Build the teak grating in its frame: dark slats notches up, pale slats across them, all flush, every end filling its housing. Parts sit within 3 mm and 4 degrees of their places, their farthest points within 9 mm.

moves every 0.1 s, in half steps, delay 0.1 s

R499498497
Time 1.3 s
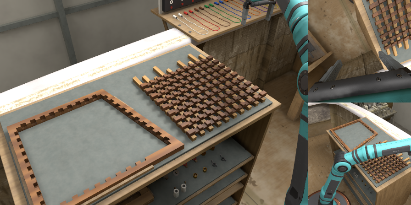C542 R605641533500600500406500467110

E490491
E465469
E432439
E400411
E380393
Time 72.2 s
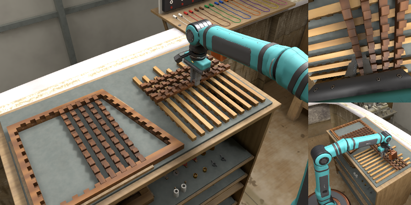C542 R537683481500600500442500581018

R394470425499460502500
R388484421499456502500
R388492420499456501500
R387496418499456501500
R386498418498456501500
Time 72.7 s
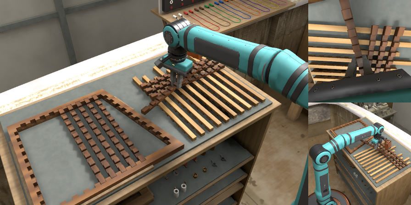C542 R516677466501600500421500561018

R386498417499456503500
R385498419499456503500
R386498418499456503500
R386498418498456501500
R387498418500456500500
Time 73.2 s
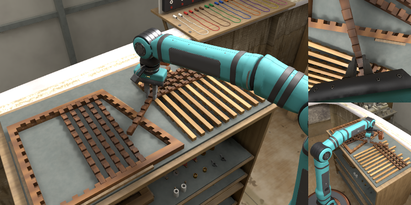C542 R491677449500600500405500532018

R387498419500456500500
R386498419500454502500
R386498418498454502500
R385500419498456502500
R387498419498456502500
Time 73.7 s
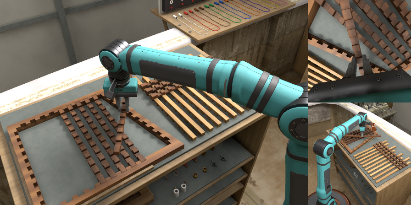C542 R466677432501600501400501499018

R386498419498456502500
R386498418498456502500
R386500417498456500500
R390506419498456499500
R394516422497458501500
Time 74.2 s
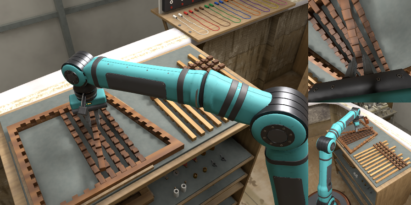C542 R442677415501600500406500467018

R410526435497464501500
R436534454497476501500
R465534473499486502500
R485528486
R497516493
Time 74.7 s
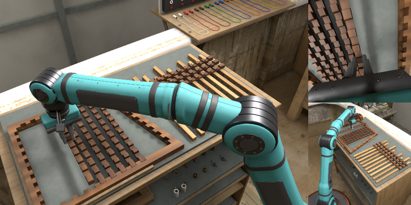C542 R424683403501600499416500446018

hold
hold
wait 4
R504496501
hold
hold
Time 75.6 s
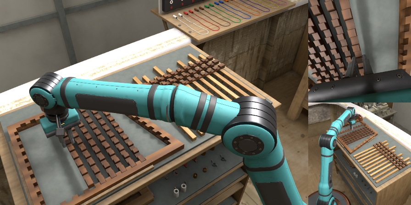C542 R423686402500600499417500445018

hold
hold
R501500498
R501504498500498500500
R501508498
R503506499
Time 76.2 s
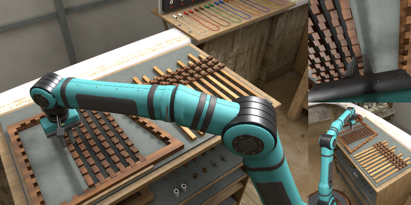C542 R423686402501600499417500444018

R502502501
R501500503
R501500503502500501500
R501504503
R500508500502500501500
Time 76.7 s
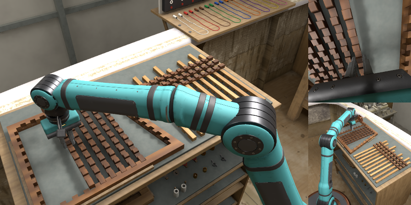C542 R423688402500600499417500444018

R501512498
R501516498
R504518498
R503520499
R503522499
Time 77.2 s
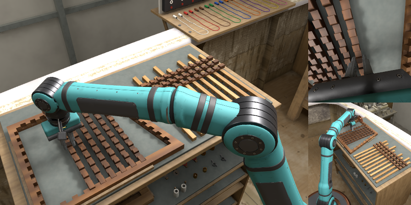C542 R423690402499600500417500444018

R503522499
R503522499
hold
hold
R503508499
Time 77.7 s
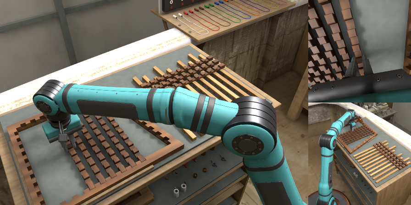C542 R423692402500600500417500444018

R503502499
hold
hold
hold
R503496499
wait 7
R503496499500500500511
hold
hold
hold
R501492498
R501472498502500501500
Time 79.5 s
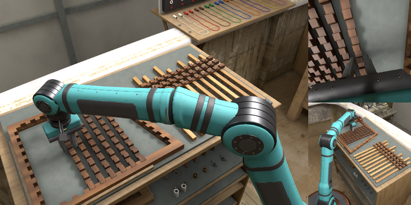C542 R423692403500600500417500444029

R504450501
R518438509500506500500
R535440523500512500500
R561452545500524500500
R584464562500534500500
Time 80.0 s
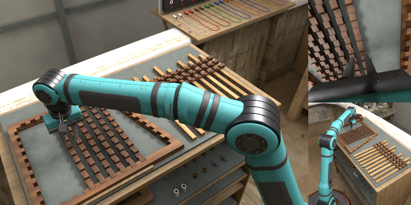C542 R426683405500600500415500448029

R599476576500540500500
R607486581500542500500
R607492584500542500500
R609496582501542498500
R608496581501542498500
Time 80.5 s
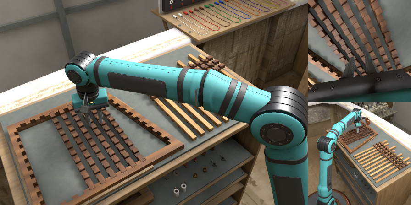C542 R447679422499600499403499475029

R607498581500542498500
R606496582502542500500
R607496582502542500500
R607496583502542500500
R607498583500542498500
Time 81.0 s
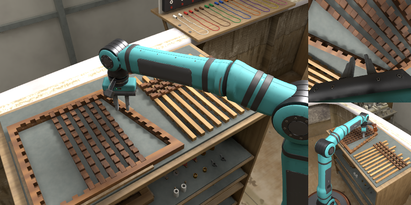C542 R469679439499600500400499506029

R609498584500542498500
R608498582500542500500
R609496582502542500500
R608496583502542499500
R607498582501542497500
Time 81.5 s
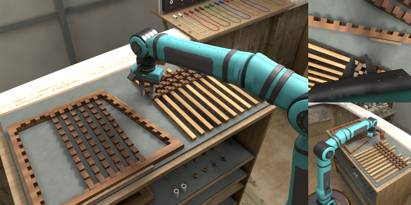C542 R492679457499600499407499537029

R606498582502542499500
R606496583502542499500
R608496582502542499500
R607498584500542500500
R606500582500542500500
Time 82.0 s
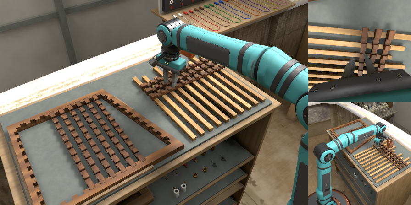C542 R514679475499600500423500564029

R599504578501540499500
R590508569501536499500
R567512551501526498500
R545512533501518498500
R523508516
